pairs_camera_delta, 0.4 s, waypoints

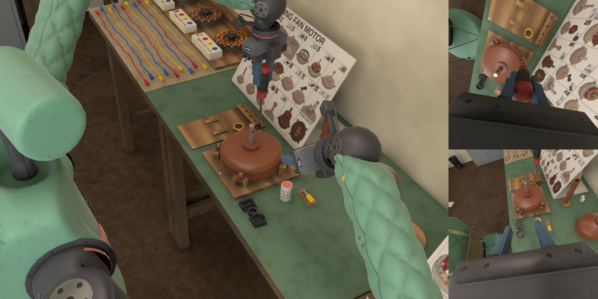R 155 13 1093, -34 5 94, 90 -29 34, 46. L 99 -184 1354, -1 76 65, 78 -40 48, 29. Camera 963, -1 -76 -65

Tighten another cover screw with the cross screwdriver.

R: position x=+0 y=+0 z=+0 | L: position x=+1 y=+11 z=+7 grip=-29
